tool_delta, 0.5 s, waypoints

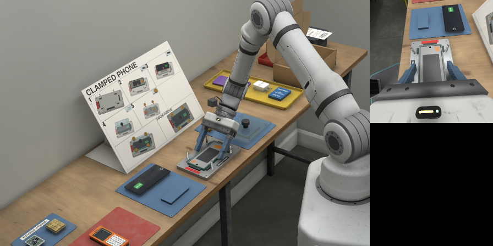R 0 1145 1631, -43 70 -56, -79 0 61, 80. Base. Camera 1175, -4 53 85, 100 7 0

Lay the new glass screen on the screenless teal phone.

R551514490499500501504 B500500500
